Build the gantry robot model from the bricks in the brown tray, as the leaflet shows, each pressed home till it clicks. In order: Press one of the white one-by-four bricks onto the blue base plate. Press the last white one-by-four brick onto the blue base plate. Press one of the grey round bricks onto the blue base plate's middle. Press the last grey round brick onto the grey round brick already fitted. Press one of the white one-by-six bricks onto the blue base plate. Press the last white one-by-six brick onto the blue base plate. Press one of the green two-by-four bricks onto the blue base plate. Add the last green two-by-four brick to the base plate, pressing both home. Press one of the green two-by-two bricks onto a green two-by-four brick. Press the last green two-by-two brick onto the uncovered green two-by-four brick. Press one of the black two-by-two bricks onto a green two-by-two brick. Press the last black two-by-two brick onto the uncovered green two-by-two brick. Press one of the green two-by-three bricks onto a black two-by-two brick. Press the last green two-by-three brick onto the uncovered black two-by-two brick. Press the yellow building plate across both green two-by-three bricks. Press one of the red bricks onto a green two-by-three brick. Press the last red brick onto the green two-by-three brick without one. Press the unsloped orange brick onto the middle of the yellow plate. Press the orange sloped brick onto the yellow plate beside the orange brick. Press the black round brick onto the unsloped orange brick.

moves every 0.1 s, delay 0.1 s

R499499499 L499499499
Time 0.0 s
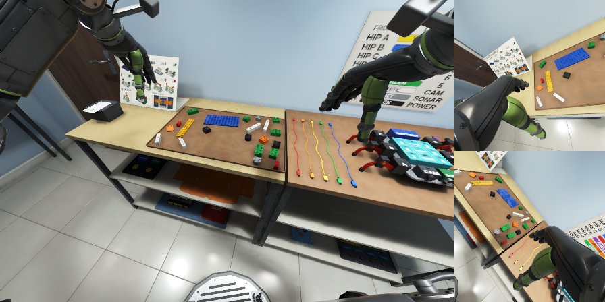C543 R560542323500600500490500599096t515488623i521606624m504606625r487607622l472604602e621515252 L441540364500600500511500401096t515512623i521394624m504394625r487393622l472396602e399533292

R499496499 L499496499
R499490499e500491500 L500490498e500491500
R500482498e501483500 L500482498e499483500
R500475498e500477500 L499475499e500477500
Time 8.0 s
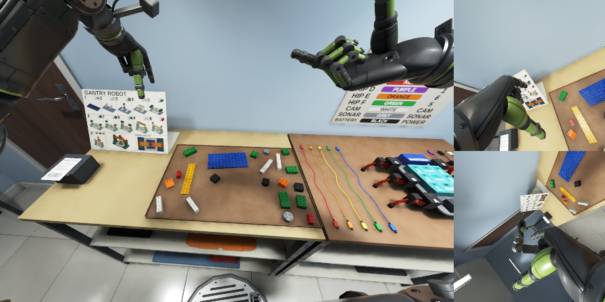C543 R539503328425436520445576535072t515488623i515605624m506544574r490540566l479539560e630543253 L441540364500600500511500401072t515512623i515395624m506456574r490460566l479461560e399533292

R529492536445496554500e500528511
R527504538444492554500e499528514
R522516539443489553500e497527515
R514528538443487552500
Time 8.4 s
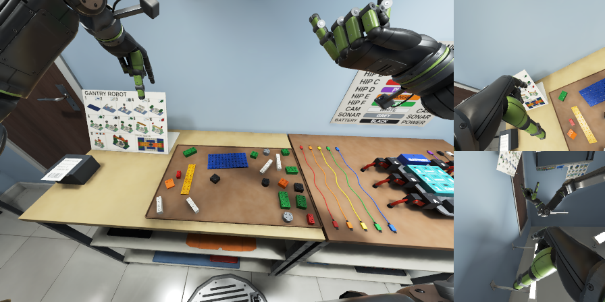C543 R554501346478437575402516485072t515488623i515605624m506544574r490540566l479539560e630555257 L441541364500600500511500401072t515512623i515395624m506456574r490460566l479461560e399533292

R505538535442485552500
R494545529442484551500
R484550523442484548500
R474555516441485545500
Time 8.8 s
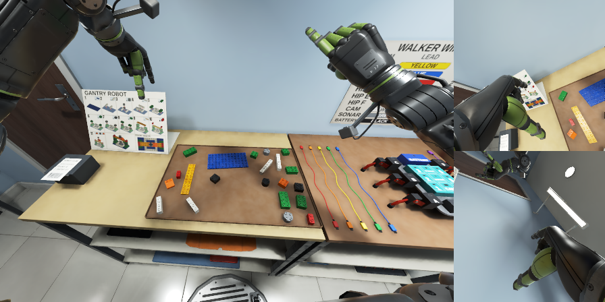C543 R555522362482505598429430491072t515488623i515605624m506544574r490540566l479539560e627565264 L441541364500600500511500401072t515512623i515395624m506456574r490460566l479461560e399533292

R468559509441488539500e488518522
R468558502447494526500e489512520
R476553497457499511500e491505517
R485548494467502499500e493501514
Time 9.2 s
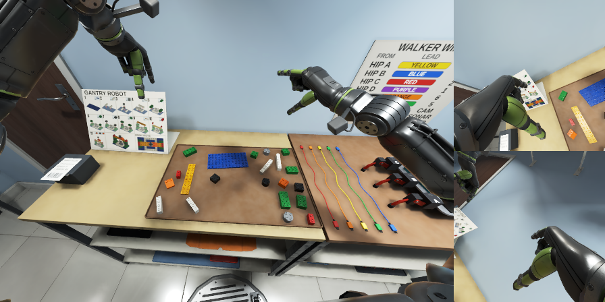C543 R542549364454560566467420550072t515488623i515605624m506544574r490540566l479539560e622572273 L441540364500600500511500401072t515512623i515395624m506456574r490460566l479461560e399533292

R493544491473503491500
R499539489477503488500
R502536487480503487500
R504532486482503486500
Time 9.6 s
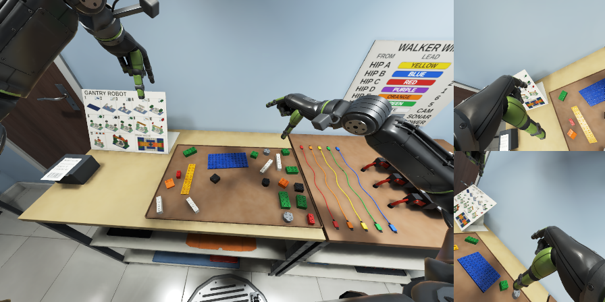C543 R540569360465585539463449578072t515488623i515605624m506544574r490540566l479539560e620572278 L441540364500600500511500401072t515512623i515395624m506456574r490460566l479461560e399533292

R505528485484503487500
R505523484485502488500
R506520484487501488500
R507516485489501489500
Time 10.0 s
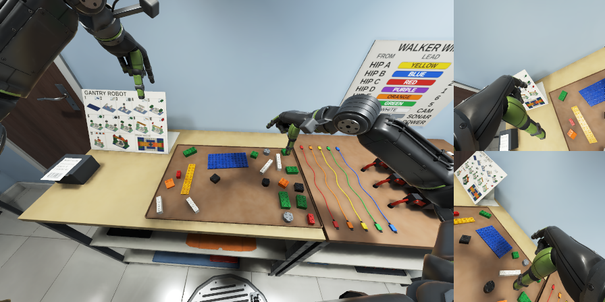C543 R543581353482597518459476588072t515488623i515605624m506544574r490540566l479539560e618571282 L441540364500600500511500401072t515512623i515395624m506456574r490460566l479461560e399533292

R506513486490501491500
R506510488491501492500
R505507490493501493500
R504505492495501495500
